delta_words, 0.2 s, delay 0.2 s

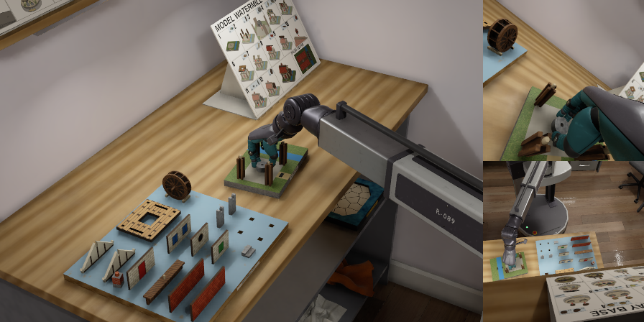R 36 1063 1564, -1 100 0, -72 -1 69, 24, tips 15 27 122, 24 65 123, 6 67 123, -8 28 64, -17 31 56. Base. Camera 1954, -1 56 83, 100 2 0

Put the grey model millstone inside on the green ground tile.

R left 1 down 5 close 15t502519494i498489497m500491497r500500499l501500500 B500500500
